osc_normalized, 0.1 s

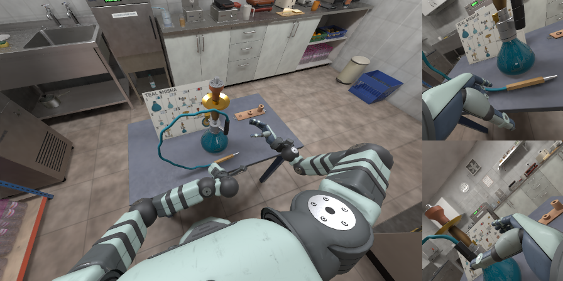R 463 -351 949, 44 89 14, 89 -45 4, 80, tips 13 -7 104, 18 86 105, 3 85 105, -11 85 102. L 364 -156 821, 20 -36 -91, -88 -48 0, 55, tips 12 7 104, 12 -85 105, 6 -36 62, -8 -34 55. Base. Head -19 55. Camera 121 -27 1460, 54 -19 -82, -33 -95 0

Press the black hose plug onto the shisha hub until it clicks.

done
